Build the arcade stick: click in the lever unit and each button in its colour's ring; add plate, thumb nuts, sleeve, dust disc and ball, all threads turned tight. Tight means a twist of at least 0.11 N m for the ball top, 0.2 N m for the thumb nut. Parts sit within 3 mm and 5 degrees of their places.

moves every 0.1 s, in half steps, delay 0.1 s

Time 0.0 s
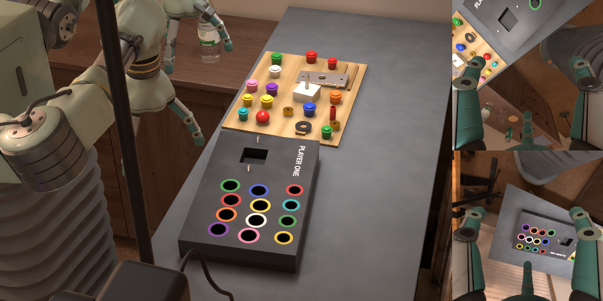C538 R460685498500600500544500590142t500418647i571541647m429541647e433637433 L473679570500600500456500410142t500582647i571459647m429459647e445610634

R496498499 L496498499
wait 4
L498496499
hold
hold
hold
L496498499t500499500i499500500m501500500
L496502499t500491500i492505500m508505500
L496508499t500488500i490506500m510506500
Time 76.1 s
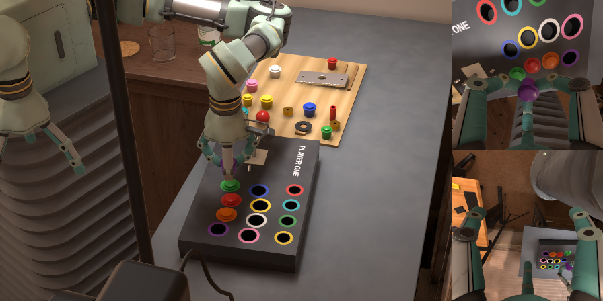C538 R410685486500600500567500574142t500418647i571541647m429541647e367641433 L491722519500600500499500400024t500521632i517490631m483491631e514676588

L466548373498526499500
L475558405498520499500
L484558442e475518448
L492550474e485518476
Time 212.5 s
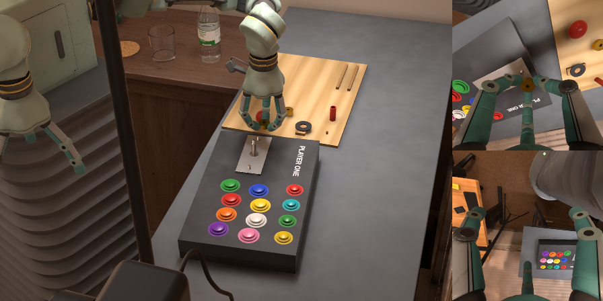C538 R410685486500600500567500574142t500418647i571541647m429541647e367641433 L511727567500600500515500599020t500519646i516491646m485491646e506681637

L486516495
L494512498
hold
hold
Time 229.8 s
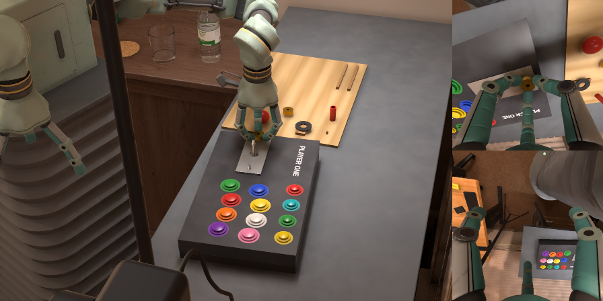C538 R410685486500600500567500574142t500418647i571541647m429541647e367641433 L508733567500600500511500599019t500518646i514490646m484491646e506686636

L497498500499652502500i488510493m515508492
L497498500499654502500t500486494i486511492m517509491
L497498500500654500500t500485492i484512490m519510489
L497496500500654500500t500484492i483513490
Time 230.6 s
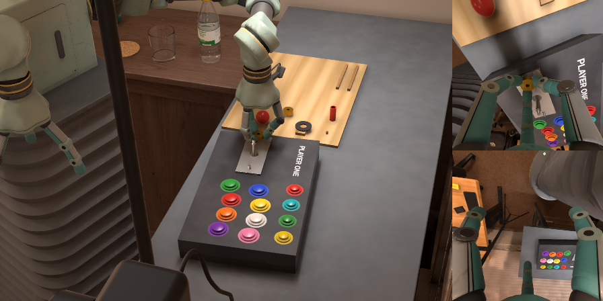C538 R410685486500600500567500574142t500418647i571541647m429541647e367641433 L508733567500600500598500478019t500517646i514490646m485491646e508676637

L497496500498652499500
L497496500498652499500
L497496500498654499500
L497496500500654500500
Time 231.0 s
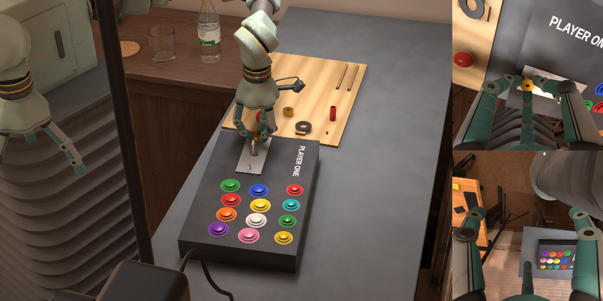C538 R410685486500600500567500574142t500418647i571541647m429541647e367641433 L508733567500600500550500413019t500517646i514490646m485491646e508673637

L497496500500654500500
L497496500500654500500i483514489
L497496500499654502500
L497496500500654500500
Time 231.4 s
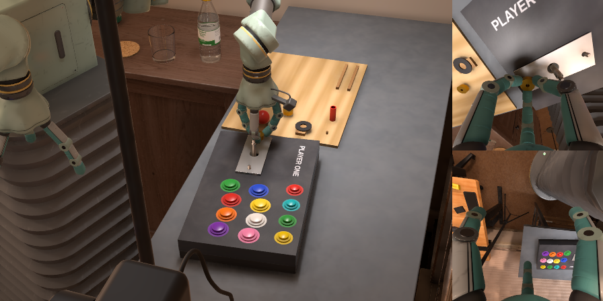C538 R410685486500600500567500574142t500418647i571541647m429541647e367641433 L508733567501600500469500405019t500517646i515490646m485491646e509670637

L497496500500654500500
L497496500500654500500
L497496500500654500500
L497496500500652500500
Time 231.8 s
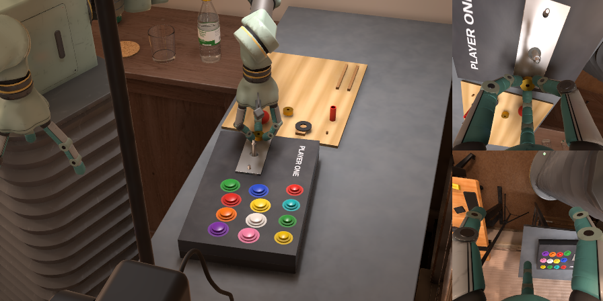C538 R410685486500600500567500574142t500418647i571541647m429541647e367641433 L508733567500600500408500460019t500517646i515491646m485491646e509667637

L496496499500652500500
L496496499500646500500t500487494i486513491m516509491
L497496500500608500500t500488495i488512493m514508493
Lt500487494i486513491m516510491
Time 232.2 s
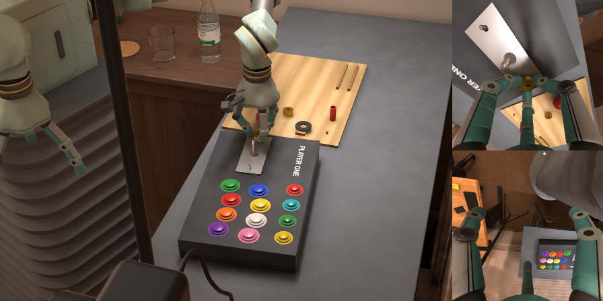C538 R410685486500600500567500574142t500418647i571541647m429541647e367641433 L508733567500600500408500539019t500517646i515491646m485491646e509665637

L497496500500524500500t500488494i488512492m514509492
Lt500488495i489511493m513508493
hold
hold
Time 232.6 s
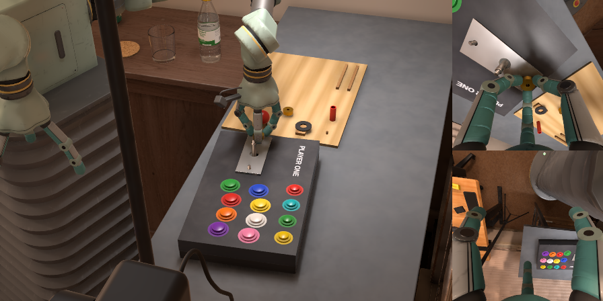C538 R410685486500600500567500574142t500418647i571541647m429541647e367641433 L508733567500600500417500555019t500518647i515491646m485491646e509664637

L496492499t500494498i494506497m507504497
L496488499500492500500t500500499i499500500m501500500
L496486499500454500500t500501500i501499500m499499500
L496488499500408500500t500503499i502499499m498499499
L497492500501370498500t500503499i503499499m497499499
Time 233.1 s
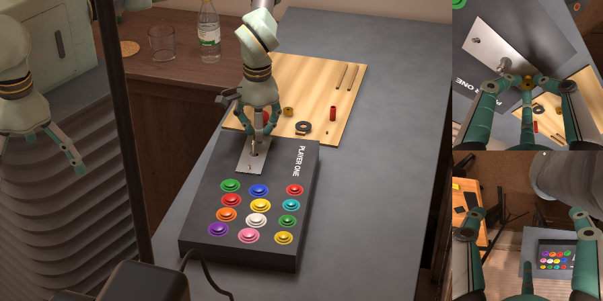C538 R410685486500600500567500574142t500418647i571541647m429541647e367641433 L508732567500600500411500546023t500519647i516490647m483489647e509664637

L497496500501354498500t500503500e502508494
L497498500501348498500
L497498500500348500500
L497498500500346500500
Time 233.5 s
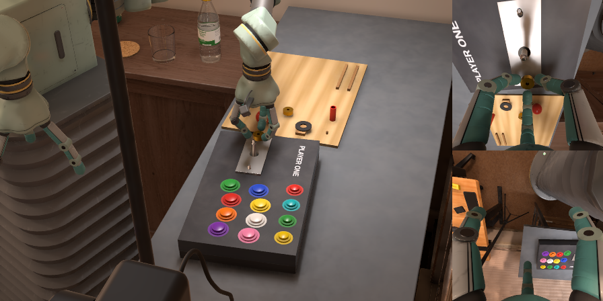C538 R410685486500600500567500574142t500418647i571541647m429541647e367641433 L508732567500600500405500470028t500523647i519489646m481488646e509665637

L499498502500346500500
L499498502500346500500
L497498500500346500500
L497496500501346498500
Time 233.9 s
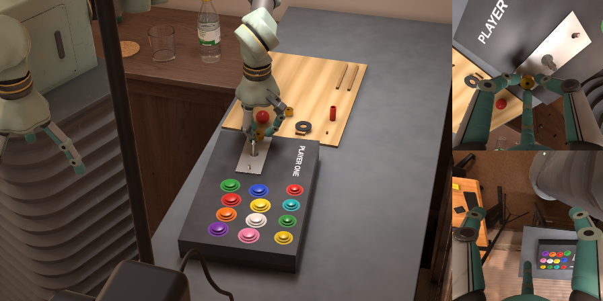C538 R410685486500600500567500574142t500418647i571541647m429541647e367641433 L508732567500600500458500409029t500523647i519489646m481488646e509668637

L497496500501346498500
L497496500501348498500
L497498500500348500500
L497498500500348500500
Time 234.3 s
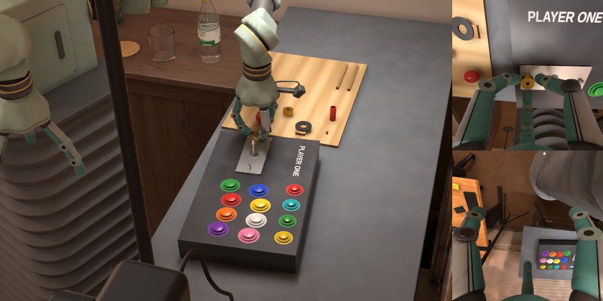C538 R410685486500600500567500574142t500418647i571541647m429541647e367641433 L508731567500600500540500408029t500523647i519489646m481488646e508671637

L497498500500346500500
L498496499501346498500
L497496500501346498500
L497496500501346498500
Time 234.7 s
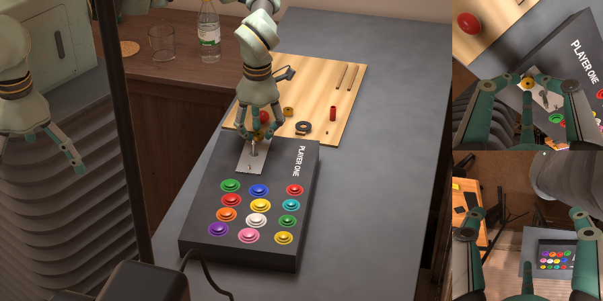C538 R410685486500600500567500574142t500418647i571541647m429541647e367641433 L508732567500600500595500468029t500523647i519489646m481488646e508674637

L497498500501348498500
L497498500500348500500
L497498500500348500500
L497498500500346500500
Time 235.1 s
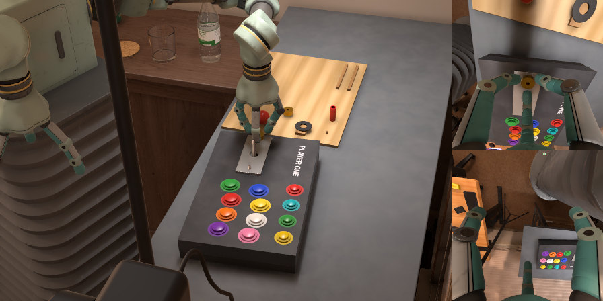C538 R410685486500600500567500574142t500418647i571541647m429541647e367641433 L508731567500600500587500549029t500523647i519489646m481488646e507678637

L497498500501346498500
L497498500501346498500
L497498500501346498500
L497496500500346500500
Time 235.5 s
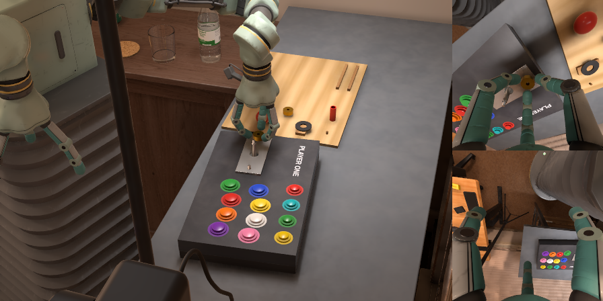C538 R410685486500600500567500574142t500418647i571541647m429541647e367641433 L508732567500600500532500595029t500523647i519489646m481488646e506683636

L497496500500354500500
L499496502500394500500
L497498500500440500500
hold
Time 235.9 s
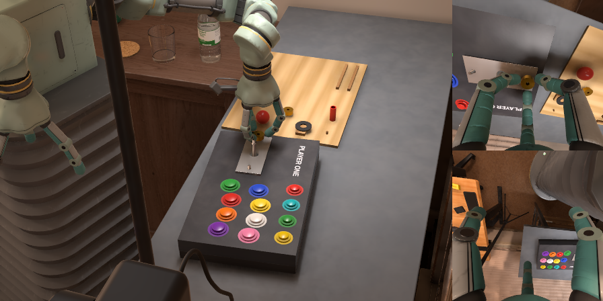C538 R410685486500600500567500574142t500418647i571541647m429541647e367641433 L508732567500600500451500587029t500523647i519489646m481488646e505688635

hold
hold
hold
L497502500t500494500i496502500m504503500
L497508500500508500500
